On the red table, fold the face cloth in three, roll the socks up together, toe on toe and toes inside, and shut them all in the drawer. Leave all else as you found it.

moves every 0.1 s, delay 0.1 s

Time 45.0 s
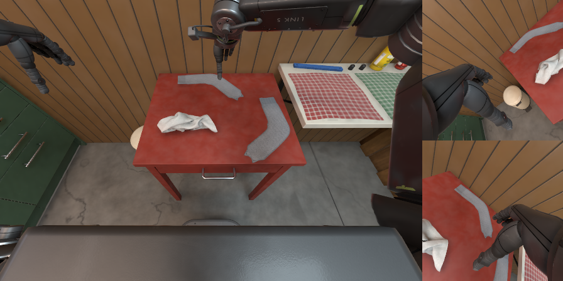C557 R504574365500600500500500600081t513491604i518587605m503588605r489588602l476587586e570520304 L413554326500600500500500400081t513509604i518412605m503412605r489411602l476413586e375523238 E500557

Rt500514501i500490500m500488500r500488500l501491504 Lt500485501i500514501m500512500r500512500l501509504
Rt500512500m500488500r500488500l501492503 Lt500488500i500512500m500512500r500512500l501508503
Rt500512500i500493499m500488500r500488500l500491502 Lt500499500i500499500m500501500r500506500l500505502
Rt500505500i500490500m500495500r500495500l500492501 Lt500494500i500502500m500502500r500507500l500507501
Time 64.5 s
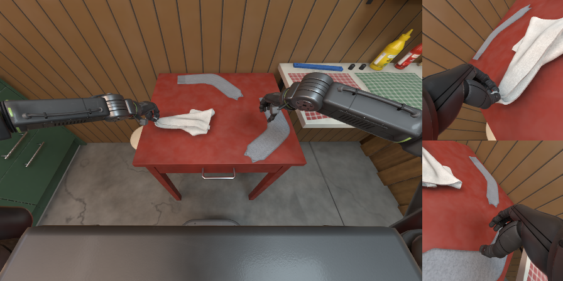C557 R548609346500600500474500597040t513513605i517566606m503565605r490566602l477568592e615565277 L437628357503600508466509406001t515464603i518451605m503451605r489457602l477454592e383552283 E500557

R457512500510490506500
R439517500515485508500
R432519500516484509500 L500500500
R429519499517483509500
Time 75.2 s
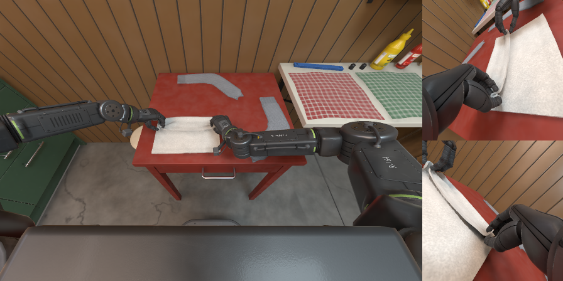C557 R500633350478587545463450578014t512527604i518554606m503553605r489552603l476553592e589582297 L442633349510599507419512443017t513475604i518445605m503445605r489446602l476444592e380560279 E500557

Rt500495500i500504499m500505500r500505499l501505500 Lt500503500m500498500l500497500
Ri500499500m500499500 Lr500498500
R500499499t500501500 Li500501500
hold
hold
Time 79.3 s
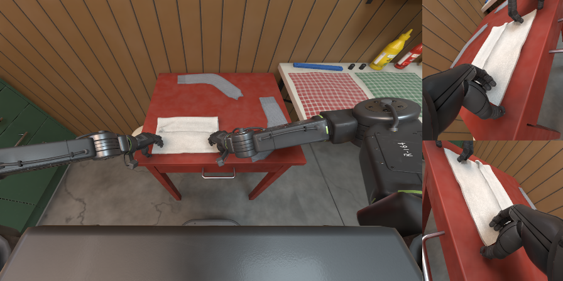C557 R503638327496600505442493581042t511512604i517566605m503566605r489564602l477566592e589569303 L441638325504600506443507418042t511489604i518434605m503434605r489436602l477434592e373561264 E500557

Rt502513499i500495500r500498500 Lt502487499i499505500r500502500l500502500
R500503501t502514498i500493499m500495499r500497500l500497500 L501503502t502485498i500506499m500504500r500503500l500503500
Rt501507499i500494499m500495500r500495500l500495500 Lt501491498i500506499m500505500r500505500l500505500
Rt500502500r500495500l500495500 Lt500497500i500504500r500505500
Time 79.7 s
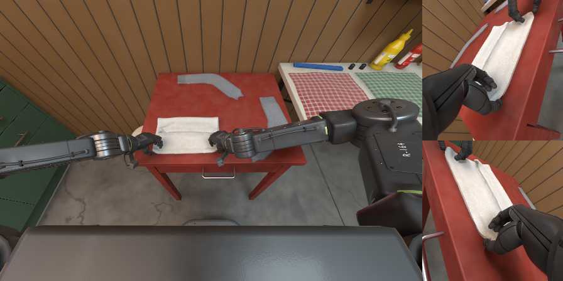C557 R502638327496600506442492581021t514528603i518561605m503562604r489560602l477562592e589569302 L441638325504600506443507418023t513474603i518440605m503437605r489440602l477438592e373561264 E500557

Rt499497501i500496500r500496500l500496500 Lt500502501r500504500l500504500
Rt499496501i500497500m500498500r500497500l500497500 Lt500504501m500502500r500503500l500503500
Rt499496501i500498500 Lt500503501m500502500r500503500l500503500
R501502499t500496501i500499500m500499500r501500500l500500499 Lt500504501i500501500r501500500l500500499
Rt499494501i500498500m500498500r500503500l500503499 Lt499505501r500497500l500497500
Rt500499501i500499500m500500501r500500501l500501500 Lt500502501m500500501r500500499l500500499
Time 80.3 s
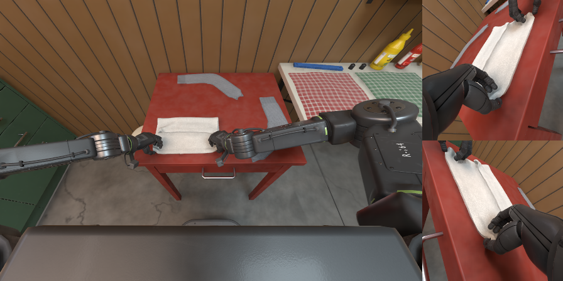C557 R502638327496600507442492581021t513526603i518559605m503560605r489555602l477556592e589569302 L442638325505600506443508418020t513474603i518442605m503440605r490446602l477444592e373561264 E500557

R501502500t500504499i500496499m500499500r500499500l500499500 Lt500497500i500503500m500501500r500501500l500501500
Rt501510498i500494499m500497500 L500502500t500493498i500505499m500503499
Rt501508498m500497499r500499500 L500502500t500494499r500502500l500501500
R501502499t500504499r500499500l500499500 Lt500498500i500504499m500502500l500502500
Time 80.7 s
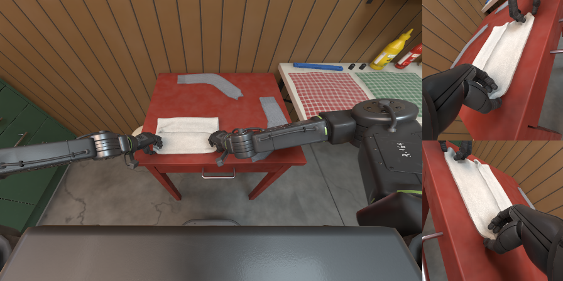C557 R502638328496600507442492581017t513529603i518558605m503559605r490555602l477557592e589569302 L442638325504600506443508418018t513472603i518443605m503440605r490445602l477444592e373561264 E500557

Rt499498501i499497500r500498500l500498500 Lt500503501i500502500r500501500
Rt500502500i499495499m500498500 Lt500499499i500504499m500502500r500501500
Rt500505499i499493499m500497500 Lt501492498i500507499m500504500l500501500
Rt501507498m500496500r500499500 Lt501491497m500504499
R501502500i500493499r500498500l500498500 L500502500r500501500
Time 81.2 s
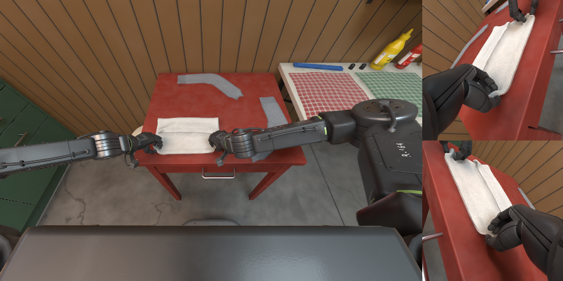C557 R502638327496600507442492581009t514534602i517556605m503557604r490553602l476555591e589569302 L442638325505600507443508418012t513468602i518445605m503442605r490447602l477446592e373561264 E500557

Rt500504498i500493498m500496499r500498500 Li499506498m500504499r500502500l500502500
R501503500t500503499i500493498r500498500l500498500 Lt500497499
hold
Rr500499500 Li500506499
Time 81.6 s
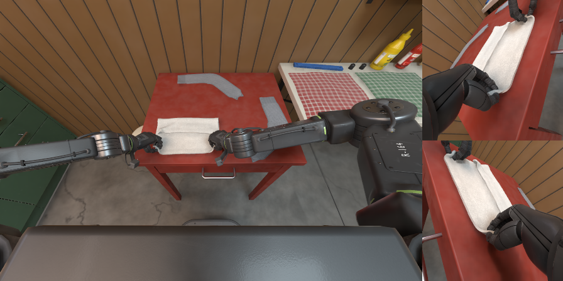C557 R502638328496600507442492581002t514539601i518553604m503554604r490551602l476552591e588569302 L442638326505600506443508418005t514463601i518447604m503445604r490449602l477448592e373561264 E500557

hold
Rr500499500l501499500
Lt500496499m500503500r500501500
Rt500503499 Li499506498
Li499507498l500501500
Rm500497500 Lt500495498m500503499r500501500
hold
Ri500494499
hold
R502494500i499493499r500499500l500499500e500491502 L499494501
R501480503499499500500 L499479504499498501500
R500467510499498499500t500504498m500497499r500499500 L500466511
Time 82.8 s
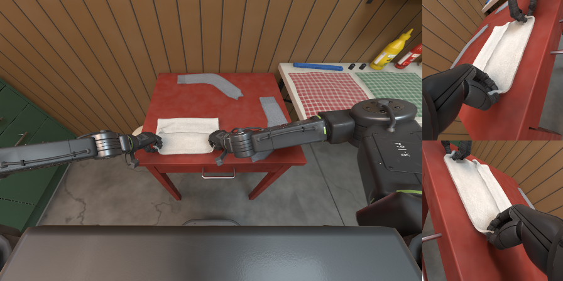C557 R502638328496600507442492581002t514539601i518553605m503553604r490549602l477551591e588569303 L442638326505600506443508418004t514463601i517448605m503445604r490450602l477449591e373561265 E500557

R499459517498498499500t500505498i500494498m500497499r500499500l500499500 L501459517498498501500r500501500l500501500
R499461524496498497500t500506498 L501461525497499502500m500502500
R499467532495499496500 L501467533495499504500
R498476539493500495500i500494498r500499500l500499500 L501477539492500506500
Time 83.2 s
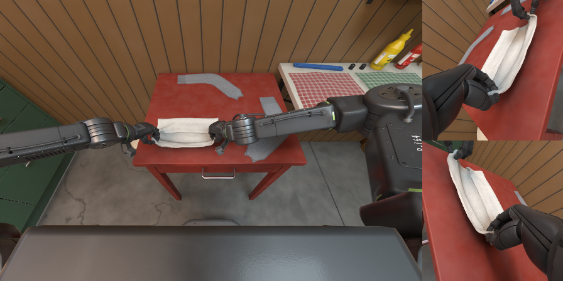C557 R502627332497600505441495580000t514538601i517551605m503551604r490548602l477550591e588560304 L442627330503600505445506417004t513464601i517449605m503447604r490451602l476450591e373557265 E500557

R498488544490500493500e473471513 L501488543490500507500i500506498e523483544
R498499545488500492500 L501499545488500508500m500502499e530485550
R498509544487500491500 L501509544487500509500t501494498
R498517540488500491500 L501517540487500509500i500506498
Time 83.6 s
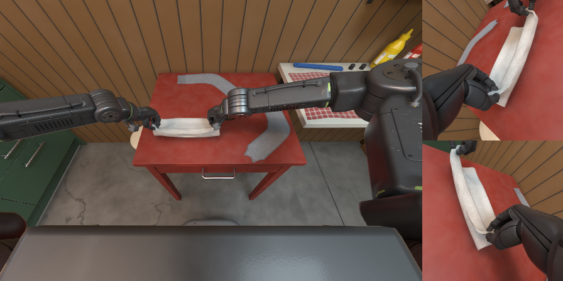C557 R501623345504600494440507580000t514538602i518551605m503551604r490547602l477549591e581551308 L441623343497600494445493417004t513464602i517449604m503447604r490451602l476450591e379552277 E500557

R498522534489500492500 L502523534489500508500r500501500
R498522524492500494500 L502522525491500507500
R499515514495500496500 L502515515
hold
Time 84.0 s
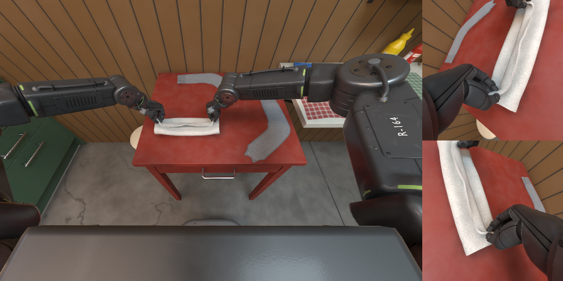C557 R501628356514597481442523578000t514538602i518551605m503550604r490547602l477549591e570553311 L441629354488597480446477419004t514465602i517450604m503448604r490452602l476450591e390552290 E500557

hold
hold
hold
hold
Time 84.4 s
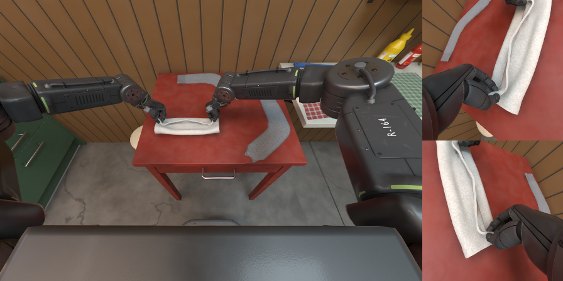C557 R501630358515597479442526577000t514538602i518551605m503550604r490547602l477549591e568554312 L441630356486597478447474420004t514465602i517450604m503448604r490452602l476450591e392553293 E500557

hold
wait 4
R501501500 L500501497
R501503502 L500502495
R501502502500501500500t500502499i500496499m500499500r500501500l500501500 Lt500497499i500504499m500501500r500499500l500499500
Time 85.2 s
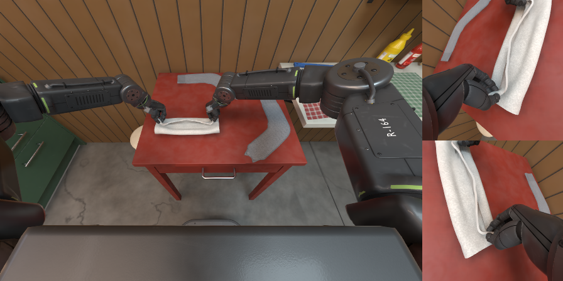C557 R501631358515597480442526577000t514538602i518551605m503550604r490547602l477549591e568554312 L441631356486597479447474419004t514465602i517450604m503448604r490452602l476450591e392553293 E500557

R501501502t499494502i499500500m500502501r500505500l500505500 L500500498t499505501i500499500m500499500r500495500l500495500
R501499501t499483502i500508500m500508501r500510500l500508501 L500499500t499515502i500492501m500494501r500489500l500492500
R502498501t499488503i500503501m500503501r500505500l500505500 L499498501t499511502i500495501m500498501r500494500l500495500
R506493502501500501500t500487501i501507500m500506500r500507500l500508500 L495493502501500499500t500512502i500492501m500494501r500493500l500492500
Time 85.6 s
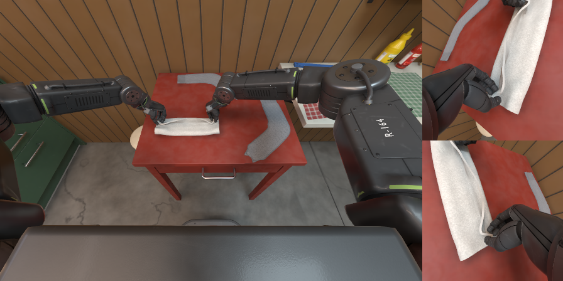C557 R501631359515597479443526578014t513528604i517554605m503555605r490554602l477555592e567555312 L441631355486597479447474419016t513473604i518445605m503444605r490444602l476444592e392553292 E500557

R511488503502500501500t500496500i500502500m500502500r500503500l500504500 L490488502502499498500t500504500i500498500m500498500r500498500l500497500
R515483504503500502500t500493500i500506500m500506500r500507500l500507500 L486483503503499498500t500506500i500495500m500495500r500495500l501494500
R518479504504500503500t500498500i500502500m500502500r500502500l500502500 L483479502505499497500t500501500i500499500m500499500r500499500l501499500
R518471504507502505500t500495500i500505500m500505500r500505500l500505500e524484492 L483470503508498496500t500505500i500495500m500495500r500495500l500495500e484491482
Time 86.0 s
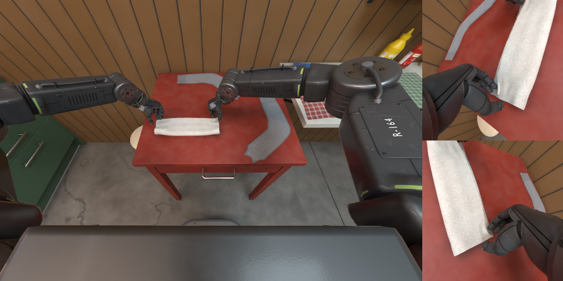C557 R504628360514597481443523578028t513519604i518560605m503560605r490560602l477562592e570554311 L438628356488597480447477419029t512481604i518440605m503440605r490440602l477438592e390552290 E500557

R518461504510504507500t500498500i500502500m500502500r500502500l500502500e529479489 L483460504511496494500t500502500i500498500m500498500r500498500l500498500e481488477
R517451505514506509500t500495500i500505500m500505500r500505500l500505500e532475486 L485451504514494492500t500505500i500496500m500495500r500495500l500495500e480488474
R516447504515507510500 L486447504515493491500i500497500m500497500r500497500l500497500e479489470
R511459503512506508500 L490459503512494493500
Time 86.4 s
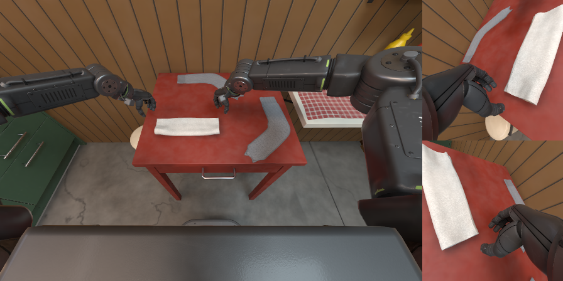C557 R509616363506600492445510583036t512515604i518564605m503564605r490564602l477566592e579548308 L433616358495600492449491414037t512485604i518436605m503436605r490435602l477434592e384549283 E500557

hold
L498490500
hold
hold
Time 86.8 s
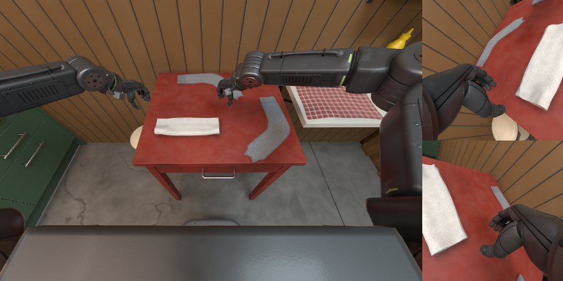C557 R511608364500600500448500585039t512513604i518566605m503566605r490566602l477568592e585543305 L431607360500600500453500412040t512487605i518435605m503435605r489434602l477433592e380547278 E500557

hold
hold
R501499498
B502500496
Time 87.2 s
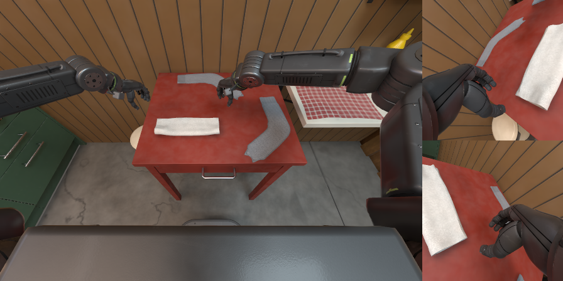C557 R511607364500600500448500585040t512513604i518566605m503566605r490566602l477568592e585543305 L431607359500600500453500412040t512487605i518435605m503435605r489434602l477433592e380547277 E500557

B509499484
B519497468
B528495453
B534494441
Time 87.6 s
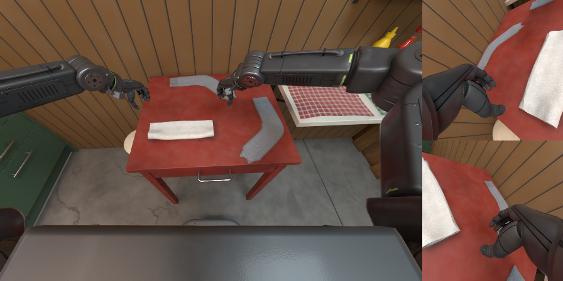C557 R511607365501600501448500585040t512513604i518566605m503566605r490566602l477568592e584544307 L431607360500600500453501412040t512487605i518435605m503435605r489434602l477433592e380547276 E500557

L502500501 B538493434
B539493432
B537494435
B533494443
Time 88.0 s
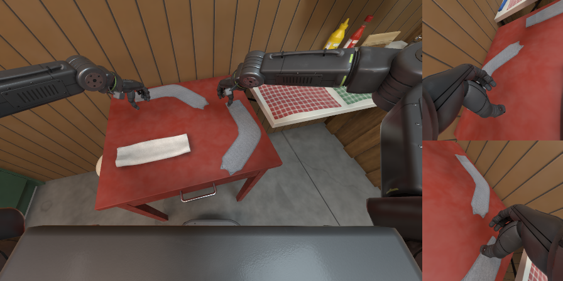C557 R511608364500600500448500585040t512513604i518566605m503566605r490566602l477568592e583543305 L431608359500600500453500412040t512487605i518435605m503435605r489434602l477433592e378547272 E500557

B526495455
B517497469
B508499485
hold
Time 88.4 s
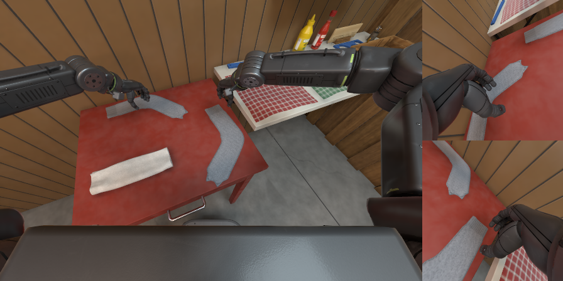C558 R510608363500600500448500585040t512513604i518566605m503566605r490566602l477568592e584543304 L430607359500600500453500412040t512487605i518435605m503435605r489434602l477433592e379547275 E500557

hold
hold
hold
hold
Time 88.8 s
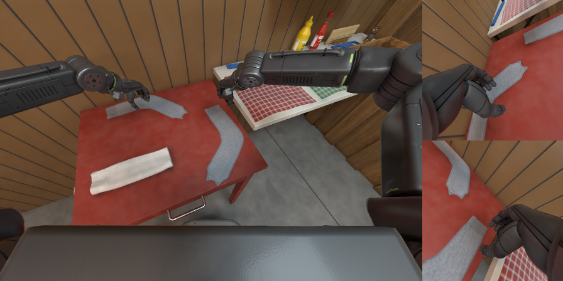C557 R511607364500600501448500585040t512513604i518566605m503566605r490566602l477568592e585543305 L431607360500600500453500412040t512487605i518435605m503435605r489434602l477433592e380547278 E500557

hold
hold
R487504501501497500500 L487504501501493500500
R474510504501494501500 L474510505501485500500
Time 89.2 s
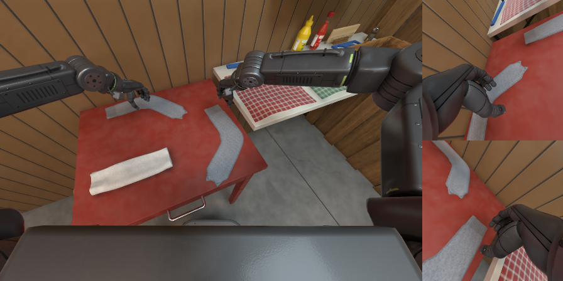C557 R511607364500600500448500585040t512513604i518566605m503566605r490566602l477568592e585543305 L431607359500600500453500412040t512487605i518435605m503435605r489434602l477433592e380547278 E500557

R463515507501492501500 L463515508502479500500
R458517507501491501500 L459517509502477500500
R457517507502490502500 L457517509502476500500
R457518506502490502500e461514513 L458517508502476500500
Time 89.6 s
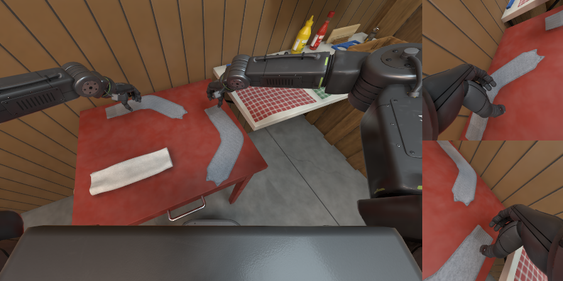C557 R500612366500600501441499581040t512513604i518566605m503566605r490566602l477568592e578547309 L419612362500600501473501404040t512487605i518435605m503435605r490434602l477433592e378549275 E500557

R458517507502490502500e461516511 L458516508502476500500e499505499
R458517507502490502500e460517510 L458517508502476501500
R457517508502490502500 L458516509503476501500
R458518507502490502500 L458517509502476501500
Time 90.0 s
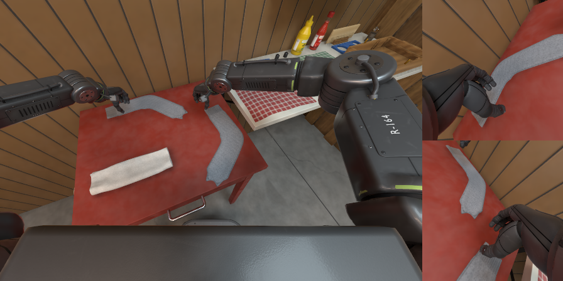C557 R486618369498600502432497574040t512513604i518566605m503566605r490566602l477568592e566551313 L406618365500600503499503400040t512487605i518435605m503435605r490434602l477433592e378551274 E500557

R457517507502490502500 L458517509502476501500
R457517507502491502500 L458516509502476500500
R458517507502491502500 L458517508503476500500
R460516507502491502500 L460515508503477501500
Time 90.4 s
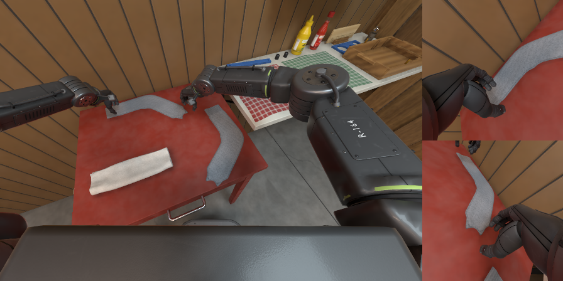C557 R472623371496600503425495566040t512513604i518566605m503566605r490566602l477568592e553558314 L392623368499600505525505403040t512487605i518435605m503435605r490434602l477433592e378554275 E500557

R471512504502493501500 L471511506502483501500
Le505501508
R494502500
hold
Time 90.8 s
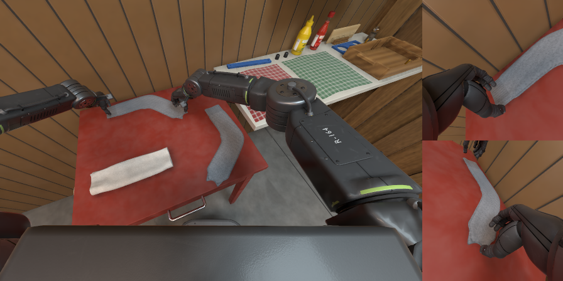C557 R463627373495600504420494560040t512513604i518566605m503566605r490566602l477568592e542565312 L383627370498600506541507409040t512487605i518435605m503435605r490434602l477433592e380556277 E500557

hold
hold
R500506499 L500506500
R499513500e491519495 L500513501
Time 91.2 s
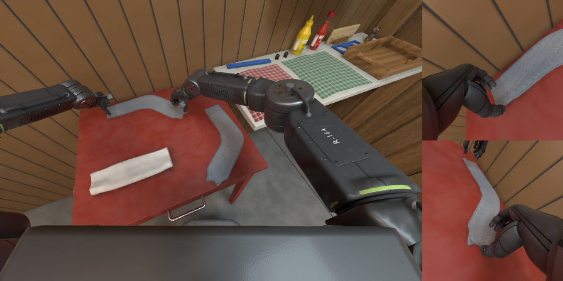C557 R463627373495600504420493560040t512513604i518566605m503566605r490566602l477568592e540566312 L383627371497600506542507409040t512487605i518435605m503435605r490434602l477433592e380555278 E500557

R499519501e488526493 L500519502
R499522501e486527491 L500521503
R499523501 L499522503
R498522501t500502500i500497500m500497500r500497500l500498500 L500520503t500497500i500503500m500503500r500502500l500502500
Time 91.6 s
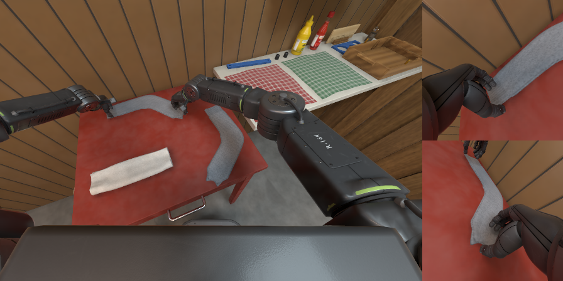C557 R462633374495600504420493560040t512513604i518566605m503566605r490566602l477568592e538572311 L383633372497600506542507409040t512487605i518435605m503435605r490434602l477433592e381558279 E500557

R499516500t500505500i500498500m500499500l500497500 L499514502t501494500m500502500
R498509500t500503500m500498500r500498500l500499500 L500508502t500497500m500502500r500502500l500502500
Rm501500500r500495500l500495500 Lt500498500r500506500l500506500
R499503500t500506499i500497500m500499500r500495500l500495500 L500503502t501493499i500504499m500502499r500507500l500507500
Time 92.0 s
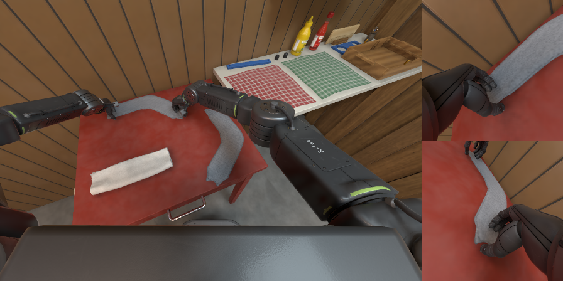C557 R461638375495600504420493560036t512515604i518564605m503564605r490563602l477565592e533576309 L382638373497600507542507409034t512484605i518437605m503437605r490436602l477435592e383560283 E500557

R499504501t501511498i500495499m500498499 L499503502t501488498i500506499m500504499
R498503501 L499503503t501489498
R498503501t501514498i500495499m500496500r500499500l500498500 Lt501488497i500505499m500504499r500502500l500502500
Rt501507499i500497500m500497500r500498500l500498500 L499501502t501490498i500506499m500504500r500503500l500503500
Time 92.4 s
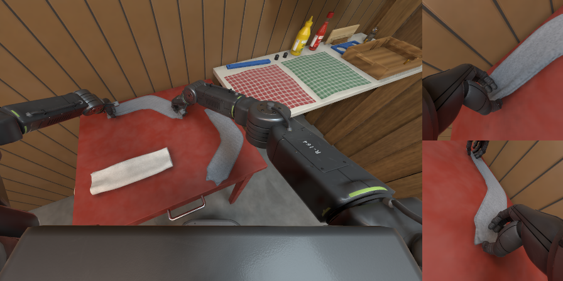C557 R460638376495600504420494560025t513522603i518559604m503562604r490559602l477561592e531577309 L382638374497600506542507409021t513475603i518443604m503441604r490443602l477441592e384561283 E500557

R499502500t501509498i500495499m500496500r500497500l500497500
Rt501507499i500495500m500496500r500497500l500497500 L500500500t500495499i500504499m500503500r500503500l500503500
R500501500t500506499i500495500r500497500l500497500 L500501500t500496499i500504500m500503500r500503500l500503500
R500501499t500504499m500497500r500497500l500497500 L500501500i500504500m500503500r500503500l500503500
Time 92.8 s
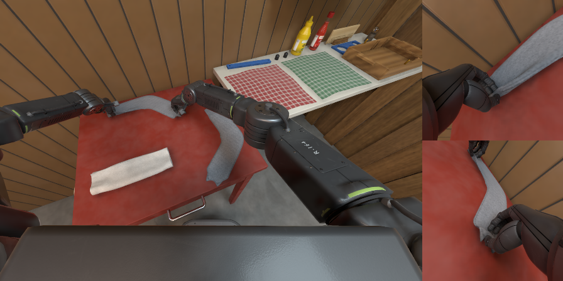C557 R460638376494600504420493560010t514532601i518554604m503557604r490555602l477557592e530577308 L382638374497600507542507409007t514466601i518448603m503445604r490446602l477445592e384561283 E500557

Rt500504499i500495499m500497500r500497500l500496500 Lt500498500m500503500r500503500l500503500
Rm500497500r500497500 Lt500497499i500503499m500503500r500503500l500503500
Ri500496499m500497500r500497500l500497500 L501501499i500503499m500503500
Rt500503499i500496499 Lt500497499i500503499r500502500l500502500
Rm500498500r500498500
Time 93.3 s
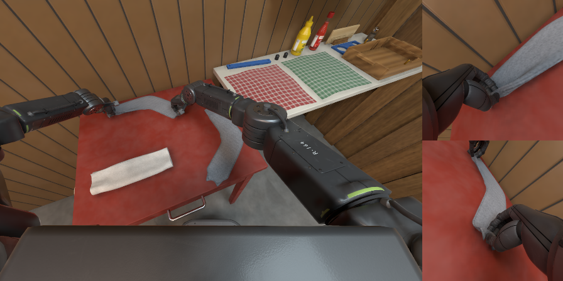C557 R459638376494600505420493560003t514536601i518550603m503552604r490551602l476552592e529577308 L381638375497600507542507409001t514464601i518451604m503449604r490451602l476449592e384561284 E500557

Rl500499500 Lt500497499i500504499m500502500
Lt500496499r500501500l501501500
Rt500503499r500499500
Rm500499500l501499500 Lm500502500r500501500
Rt500504499 Li499504499r500501500l500501500
Ri499496499m500498500r500499500
Lt500495498
Rl500499500 Li500505499m500502500r500501500
hold
Lm500503500l500501500
Rr500499500 L501501498m500503499r500501500
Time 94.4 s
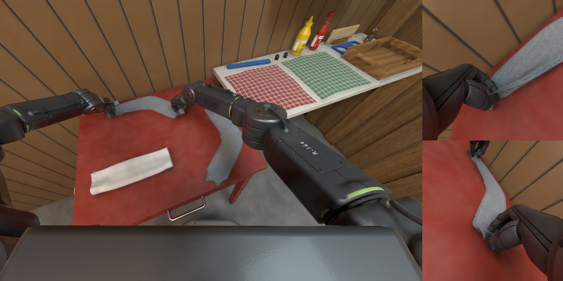C557 R459638376494600505420493560001t514537601i517549604m503550604r490548602l477549592e529577308 L381638375497600507542508409000t514464601i517452604m503450604r490454602l477452592e384561284 E500557

R504490497500501500500t500504499 L505490499t501494498i500505498l500501500
R508474493500503500500 L511474500499502500500
R512459489500504500500i500495499m500498500 L517459501500504500500
R515450485500505500500t500505498l500499500e543475514 L521449501500506500500t500494498i499506498
R519448480499507500500i500494499m500498500r500499500 L526448501501508500500l500501500
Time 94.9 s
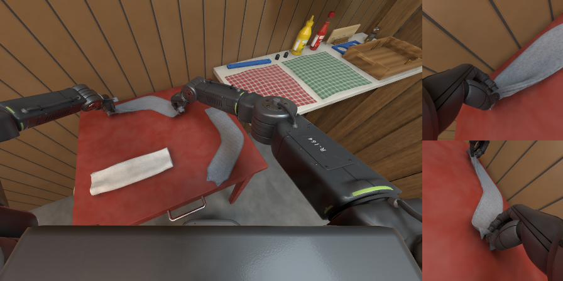C557 R461633375495600505422493562000t513537601i517549604m503550604r490547602l477549592e537573310 L384633375497600506540507409000t514463602i518452604m503451604r490455602l477453592e384558282 E500557

R522450476499510499500l500499500 L532450503501510500500
R528454469498514499500t501506498r500499500l500499500 L540455505501514501500i500506498m501503499r500501500e502481501
R535458461496517498500i500494498m500498499r500499500l500499500 L549459507502518501500
R541460455495520497500r500499500l500499500 L556461507503521501500
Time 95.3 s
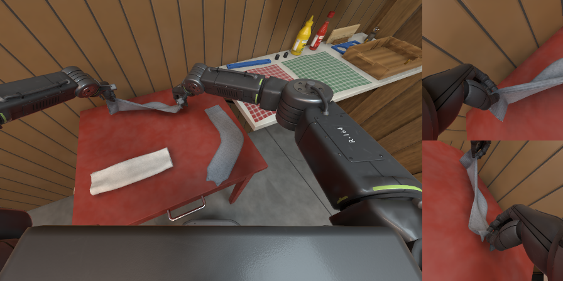C557 R467617368496600505428494569000t513537602i517549605m503549604r490546602l477548592e551565313 L393617376497600508531508405000t513463602i517452604m503451604r490455602l477454592e382553280 E500557

R544461451495522497500t501507498r500499500l500499500 L559462507504523500500t501493497
R544464451495522496500 L562465507504524500500
R543469451494522496500r500499500e534466493 L563469507503524500500e513488515
R541476453493522497500t501507497i500493498m500498500l500499500e528459492 L566477506503523500500t500493498e517489519
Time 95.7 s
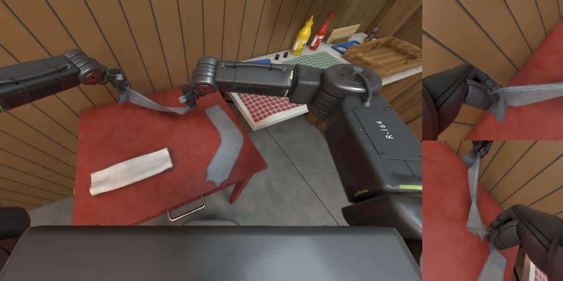C557 R480605354499600501445499584000t513537602i517549605m503548604r490545602l477547592e566557312 L410605379499599512508512401000t514463602i517452605m504452604r490455602l477454592e383548283 E500557

R539484455492523497500e523453490 L569484505502523500500
R538491456492523497500r500499500e518455489 L572491504502524499500i500507498
R537495457491523497500i499492497m500497499l500499500e514456488 L573495503502524499500l500501500
R536498457491523497500t501508497e511458487 L574497502502524499500t500493497r500501500
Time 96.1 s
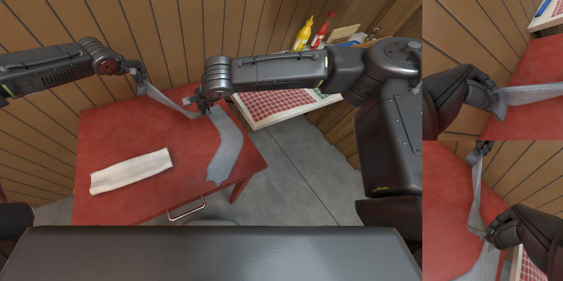C557 R492599340500600494467506594000t513537602i518549605m503547604r490544602l477546592e574543309 L432599381502599514482514403000t514463602i518451605m504452604r490455602l477454592e389545289 E500557

R536499458491523498500e510458485 L575499502502523499500
R535500459491522498500e508459484 L576500501502523499500i499508497m500503499
R535500461491522498500e507460483 L576501500502523499500
R533501465491522499500e506465483 L575501497502522499500
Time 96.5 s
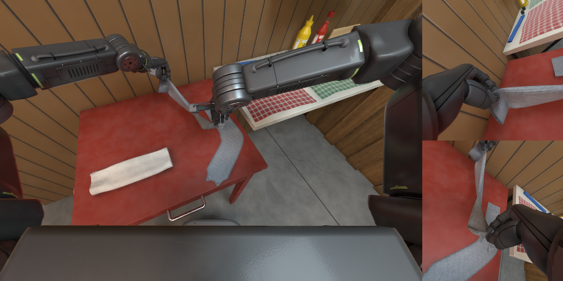C557 R502599327500599485490515598000t513537602i517548605m503547604r490544602l477545592e578530305 L455599383506599515458516411000t514463602i518452605m504452604r490456602l477455592e397545297 E500557

R531502468491521500500r500499500e507471483 L575501495501521498500
R529503471491520501500e511479484 L574502493501520498500
R528503473491520501500e515490487 L574502492501520498500
R527503475491520501500e519497489 L574503491502520499500
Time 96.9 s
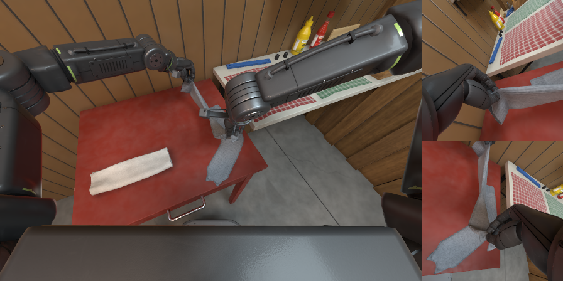C557 R512600316495597477512524596000t513537602i517548605m503547604r490543602l477545592e581521300 L479599382511598514438517423000t514463602i517452605m504452604r490456602l477455592e409546305 E500557

R527503475491520501500e519497488 L575503490502520499500
R526503475491519502500e517493485 L575503490501520499500
R526503475491519502500e518493484 L574503490501520498500
R523509477492517502500e516498488 L565509491501518498500
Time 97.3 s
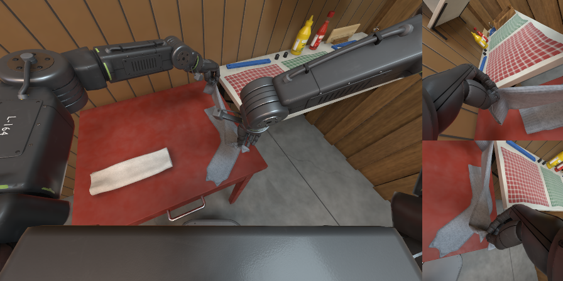C557 R520601309487594470532533589000t513537602i517548605m503547604r490543602l477545592e586519295 L502600380514598512423519439000t514463602i517452605m504452604r490456602l477455592e423550311 E500557

R519518481494514501500e512508496 L553518492501515498500
R508528487497509500500e499515509 L531528495501510499500
R496537492500505499500e484519522 L509537496
R481539496503502497500 L487539497
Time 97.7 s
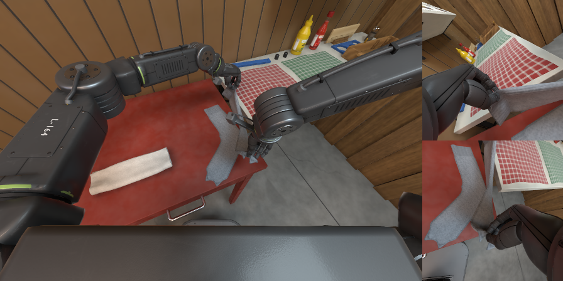C557 R526605303480592466545539580000t513537602i517548605m503547604r490543602l477545592e590520293 L520605378517598509414520453000t514463602i517452605m504452604r490456602l477455592e437558314 E500557

R469537496506501496500 L470538497
R461535495508500495500 L462536497
R459533495510500495500 L460534496
R461533495511500495500 L462533496
